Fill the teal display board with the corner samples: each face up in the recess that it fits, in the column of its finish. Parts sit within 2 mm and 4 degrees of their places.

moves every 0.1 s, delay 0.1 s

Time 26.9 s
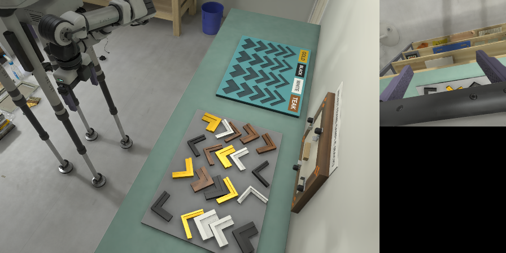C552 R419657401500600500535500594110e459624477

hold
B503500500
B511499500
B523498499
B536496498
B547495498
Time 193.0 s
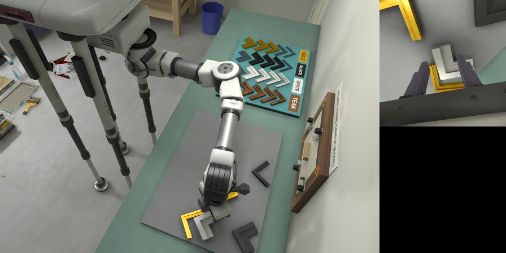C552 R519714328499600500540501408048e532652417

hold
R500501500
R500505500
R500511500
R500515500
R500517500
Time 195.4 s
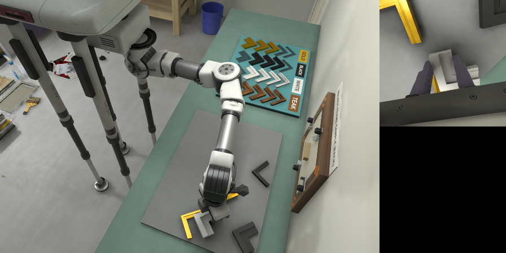C552 R520717330499600500538500408035e533654417

R507489534501516500500
R508495538501519500500
R508498539501520500500
R508499539500520500500
R508499539501520500500e511504537
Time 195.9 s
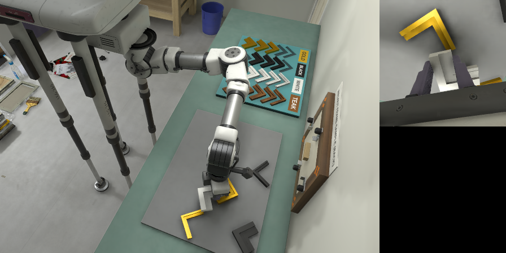C552 R523712347500600500510500400035e539650433

R508500538501520501500e509504537
R508500538501521501500e507503537
R508500539501521500500e505501538
R508500539500520500500e504503539
R508501538500520500500e502503538
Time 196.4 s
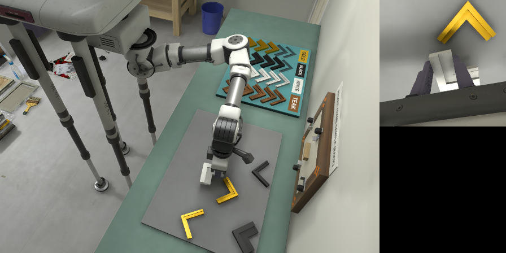C552 R527712365500600500477500403035e544651452

R508501538501520501500e501504539
R508500538501520500500e499505538
R508500539501520500500
R508500539500521500500
R508500539500521501500
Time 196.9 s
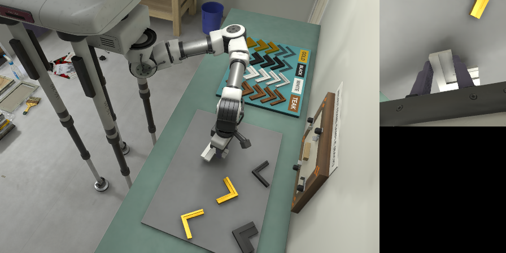C552 R531712386500600501442501418035e544653472

R508500538501520501500
R508500538501520500500
R508500538500520500500
R508500539500521500500
R508500539501521501500
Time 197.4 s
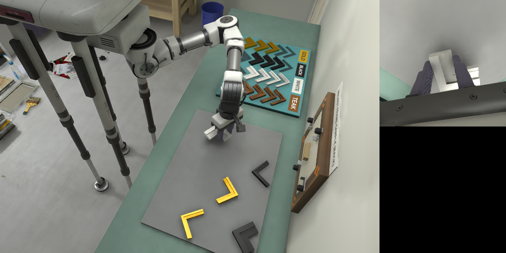C552 R535712405500600500417500444035e539656492

R508500539501521500500
R508501538500520500500
R508500538500520500500
R508500539500520501500
R508500539501521501500e477512533
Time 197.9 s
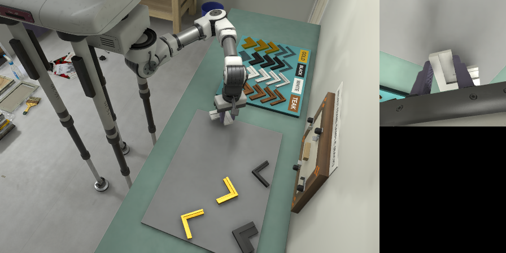C552 R539712425501600500403501476035e530660511

R508500538501521500500
R508500538500521500500
R508500538500520500500
R508500539500520500500
R508500539501520500500e472503524
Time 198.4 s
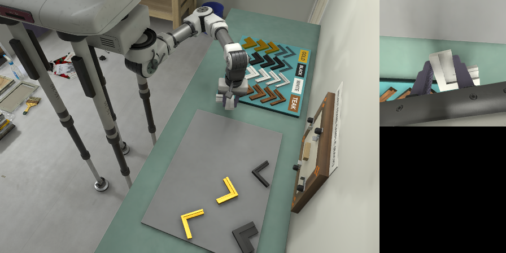C552 R543712444501600500401501512035e517665527

R508500539500521500500e469490522
R508500538500521500500e469490521
R508500539500521500500
R508500538500520500500
R508500539501520500500
